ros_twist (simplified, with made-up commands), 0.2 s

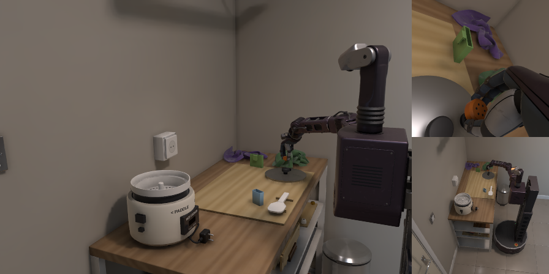R 429 -676 93, 0 0 -100, 67 -75 0, 24, tips 13 19 104, 21 56 106, 4 57 105, -8 35 47, -18 35 43. Base. Camera 20 975 588, 44 -87 -22, -89 -45 -3

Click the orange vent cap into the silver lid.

twist: {linear: {x: -0.013, y: -0.087, z: -0.010}, angular: {x: -0.01, y: 0.00, z: -0.11}}
gripper: {position: 0.010}
thumb: {thumb_x: 0.000, thumb_y: 0.000, thumb_z: 0.000}
index: {index_x: 0.000, index_y: 0.000, index_z: 0.000}
middle: {middle_x: 0.000, middle_y: 0.000, middle_z: 0.000}
ring: {ring_x: 0.000, ring_y: 0.000, ring_z: 0.000}
little: {little_x: 0.000, little_y: 0.000, little_z: 0.000}
cmd_vel: {linear: {x: 0.000, y: 0.000}, angular: {z: 0.00}}
